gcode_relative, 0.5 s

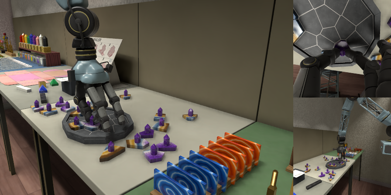R 608 -40 908, 1 -5 -100, 18 -98 5, 10, tips 0 -17 175, 30 95 177, 0 16 177, -30 95 177. Base. Camera 279 -646 1171, 65 70 -29, 74 -68 1

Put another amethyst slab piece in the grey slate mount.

G91 G1 X0.1 Y0.1 Z0.7 A0.0 B0.0 C0.0 S16.1
M100 (thumb) 0.0 -18.3 6.1
M100 (index) 0.0 1.1 -0.5
M100 (middle) 0.0 24.3 8.9
M100 (ring) 0.0 1.1 -0.5
